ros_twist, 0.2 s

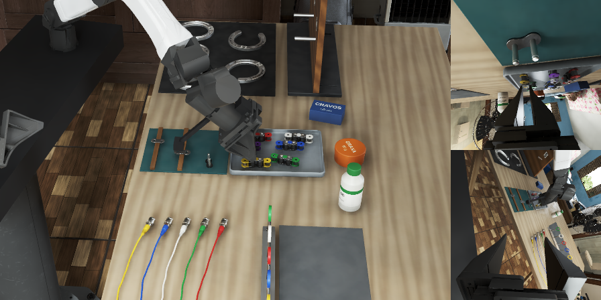R 218 -192 195, 67 53 -52, 72 -33 61, 75. L 591 31 33, 72 17 -67, -20 98 3, 13. Camera 835 -1192 1004, -19 77 -61, 97 24 0

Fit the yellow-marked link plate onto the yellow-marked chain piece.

right_twist: {linear: {x: 0.000, y: 0.000, z: 0.000}, angular: {x: 0.00, y: 0.00, z: 0.00}}
right_gripper: {position: 0.075}
left_twist: {linear: {x: -0.004, y: 0.002, z: -0.006}, angular: {x: 0.00, y: 0.02, z: 0.00}}
left_gripper: {position: 0.021}
